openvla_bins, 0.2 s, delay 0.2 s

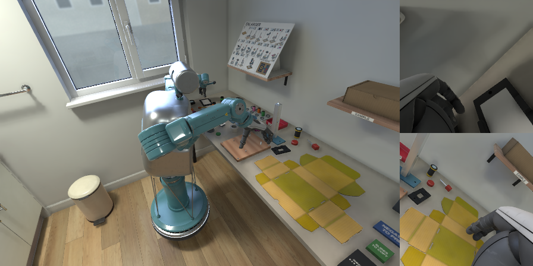R 229 42 784, 9 82 57, 97 -21 15, 96, tips 15 -12 123, 21 106 124, 4 106 125. L 30 -338 1722, 9 82 56, 42 48 -77, 23, tips 17 -20 106, 16 -73 108, 6 -43 74. Base. Camera 1541, -9 -82 -57

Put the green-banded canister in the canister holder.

128 128 128 128 128 128 255 128 128 128 128 128 128 128 128 128 156 125 129 132 151 146 61 128 128 128 128 128 128 128 128 128 128 128 128
